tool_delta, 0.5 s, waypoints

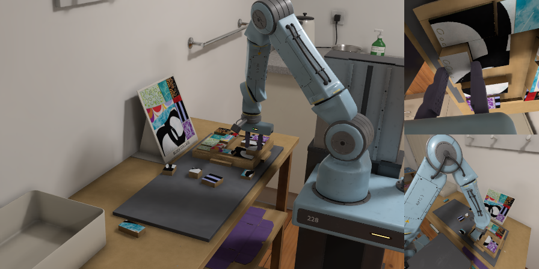R 183 686 1623, -1 100 0, -90 -1 43, 32. Camera 757, 1 37 93, 100 -3 0

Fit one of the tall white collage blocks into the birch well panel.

R503500509500500500490
